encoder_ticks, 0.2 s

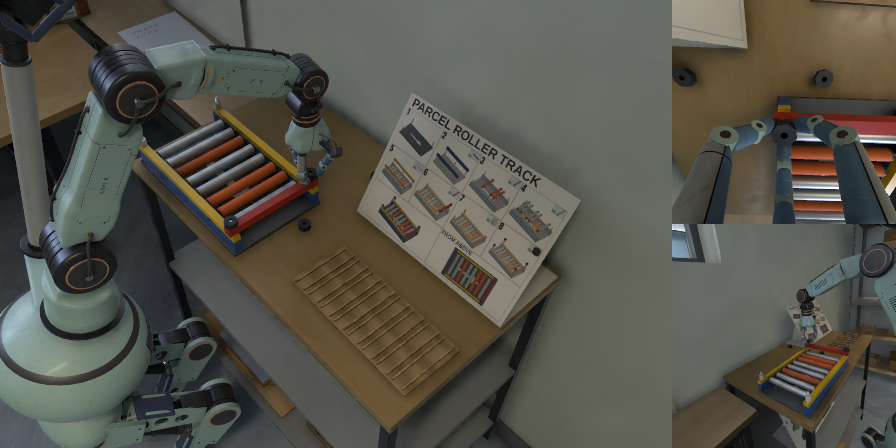R joints -6 10 93 -2 64 -161, 477 47 99, 1 -1 -100, -98 21 -1, 25, tips 0 -21 148, 20 11 148, -16 9 147. Torso joints 89. Base. Camera 83 -930 1108, 28 60 -75, 90 -43 0
1976,2157,3104,2025,2782,217,25,0,-21,148,20,11,148,-16,9,147,89,0,0,2048

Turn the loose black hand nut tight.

1976,2162,3098,2026,2787,533,9,0,-13,142,9,5,140,-8,5,141,89,0,0,2048
